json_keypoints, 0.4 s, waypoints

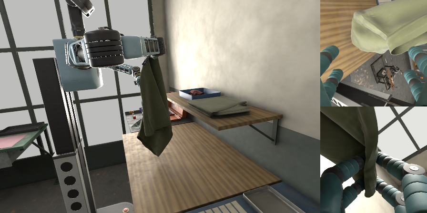R 401 -45 649, 9 100 0, -78 7 63, 0, tips 20 -8 132, 19 8 133, -19 1 130, -19 -13 131. L 393 209 399, 12 -81 -57, -29 -58 76, 90, tips 18 53 131, 19 -53 131, -19 -53 131, -19 53 131. Base. Camera 189 -989 589, 24 94 -25, 96 -27 -8
{"right": {"points": [390.6, -164.9, 649.0, 408.8, -46.1, 642.5, 393.2, -44.7, 655.0], "thumb": [20.2, -7.9, 131.7], "index": [18.6, 7.5, 132.7], "middle": [-18.6, 0.8, 130.3], "ring": [-18.6, -13.1, 130.5]}, "left": {"points": [379.2, 306.4, 467.9, 376.8, 177.1, 441.4, 409.3, 240.5, 357.6], "thumb": [18.1, 53.2, 131.4], "index": [18.6, -53.0, 131.1], "middle": [-18.6, -52.8, 131.3], "ring": [-18.6, 53.1, 131.0]}, "base": [0.0, 0.0, 0.000]}

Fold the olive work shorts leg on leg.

{"right": {"points": [390.6, -164.8, 660.6, 409.1, -46.0, 654.9, 392.8, -44.6, 666.4], "thumb": [18.7, 16.2, 117.6], "index": [18.6, -28.2, 107.8], "middle": [-18.6, -28.1, 108.6], "ring": [-18.6, 18.2, 112.1]}, "left": {"points": [379.5, 294.1, 458.4, 378.1, 164.6, 432.9, 407.9, 228.0, 347.7], "thumb": [18.1, 53.4, 131.4], "index": [18.6, -53.1, 131.0], "middle": [-18.6, -52.9, 131.2], "ring": [-18.6, 53.0, 131.1]}, "base": [0.1, 0.0, 0.000]}
